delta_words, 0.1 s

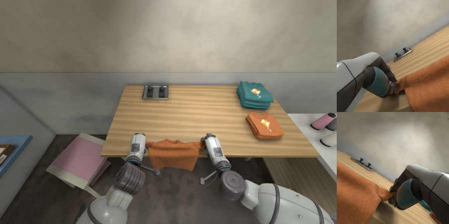R 196 635 355, -5 74 67, -5 -67 74, 0, tips 21 50 153, 31 64 155, 6 62 155. L -138 636 346, -5 86 50, 10 50 -86, 0, tips 21 -50 153, 29 -68 155, 5 -65 154. Base. Head 0 48. Camera 673, 0 74 67, 100 0 0

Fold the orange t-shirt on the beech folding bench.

R up 1 away 15 tipaway 0t503527489i498482492m500490495 L away 12 tipnear 2 ccw 1t504474489i500519492m501507497 B500500500
